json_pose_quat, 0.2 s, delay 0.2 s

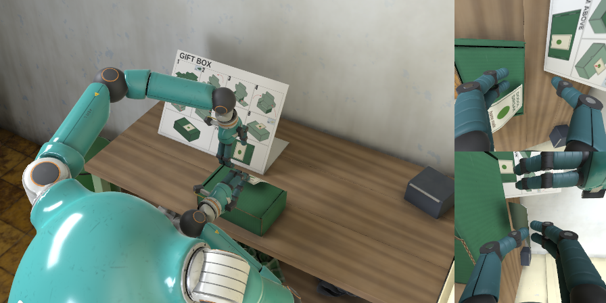R 506 -44 911, 99 -4 -14, 14 -1 99, 2, tips 0 -11 145, 12 8 146, -12 8 147. L 605 35 908, 27 -2 -96, 96 -4 27, 69, tips 0 44 146, 12 -42 147, -12 -42 147. Base. Camera -531 -625 2032, 65 39 -65, 52 -86 0
{"right": {"position": [0.506, -0.044, 0.911], "rotation": [0.472, 0.545, 0.521, 0.457], "gripper": 0.002, "thumb": [0.000, -0.011, 0.145], "index": [0.012, 0.008, 0.146], "middle": [-0.012, 0.008, 0.147]}, "left": {"position": [0.605, 0.035, 0.908], "rotation": [0.103, 0.715, 0.685, 0.090], "gripper": 0.069, "thumb": [0.000, 0.044, 0.146], "index": [0.012, -0.042, 0.147], "middle": [-0.012, -0.042, 0.147]}, "base": [0.000, 0.000, 0.000]}

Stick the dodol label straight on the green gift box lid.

{"right": {"position": [0.495, -0.043, 0.890], "rotation": [0.447, 0.562, 0.542, 0.436], "gripper": 0.001, "middle": [-0.012, 0.008, 0.146]}, "left": {"gripper": 0.070, "index": [0.012, -0.043, 0.146], "middle": [-0.012, -0.043, 0.147]}}
